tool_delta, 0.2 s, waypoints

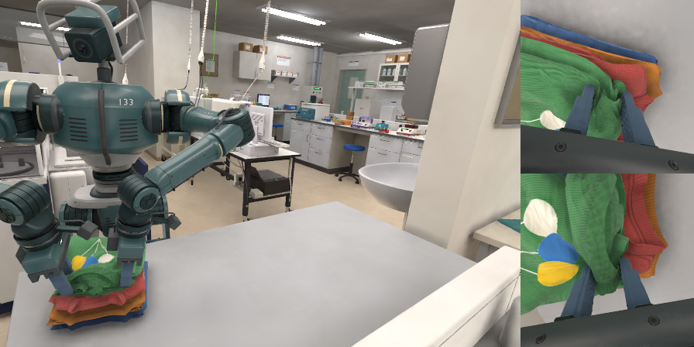R -378 411 522, 9 96 26, 37 21 -90, 30. L -273 412 560, -22 97 10, 34 17 -92, 30. Base. Camera 1292, 2 27 96, 100 -6 0

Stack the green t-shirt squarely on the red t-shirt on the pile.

R500504500500500500505 L501503500500500500510 B500500500
